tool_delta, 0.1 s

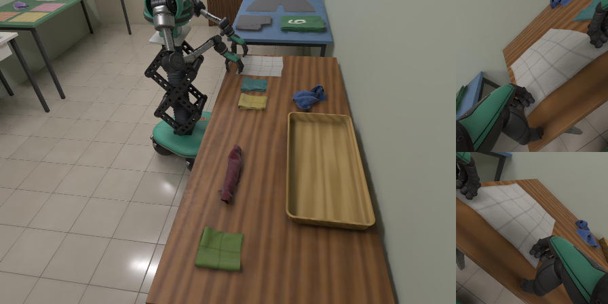R 6 885 1774, -1 100 1, 100 1 -3, 54, tips 15 14 124, 21 82 125, 5 83 125, -13 81 122, -28 83 110. L 43 884 2000, -1 100 0, -97 -1 24, 52, tips 15 -14 124, 21 -81 125, 4 -81 125, -13 -80 122, -28 -83 110. Base. Camera 1680, -2 66 75, 100 3 0

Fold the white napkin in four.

R501484500501500500503t500497500i500501501m499502500r500503500l500502500 L501516501499500500504t500503500i500498501m500497500r500497500l500497500 B500500500
